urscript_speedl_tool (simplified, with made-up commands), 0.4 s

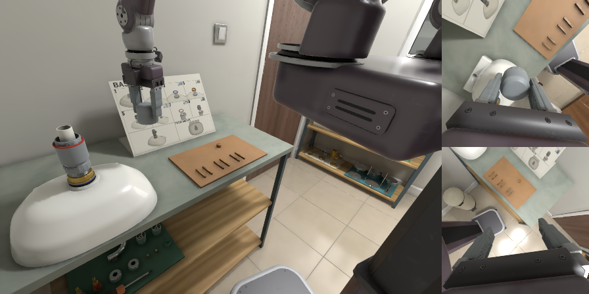R 340 40 687, -42 90 10, -9 -15 98, 94. L -196 209 547, 0 100 1, 93 1 -38, 56. Camera 458, 3 50 86, 100 -6 0

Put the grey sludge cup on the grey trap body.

right: speedl(in_tool([0.001, 0.000, 0.000, 0.00, 0.00, 0.00]), a=5)
right: rq_move(0)
left: speedl(in_tool([-0.194, -0.079, -0.102, -0.01, -0.01, -1.02]), a=5)
left: rq_move(130)
